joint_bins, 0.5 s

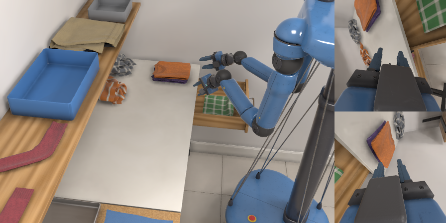R joints 9 -5 108 18 -38 -109, 601 -255 891, 92 5 -40, 40 2 92, 39. L joints -32 2 109 -8 -66 -79, 529 -35 869, 66 -26 -70, -65 26 -71, 43. Torso joints 646. Base. Camera -129 1598 2083, 36 -70 -62, -88 -47 2

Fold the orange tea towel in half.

128 128 129 128 128 128 107 128 128 129 128 128 128 117 128 187 158 142
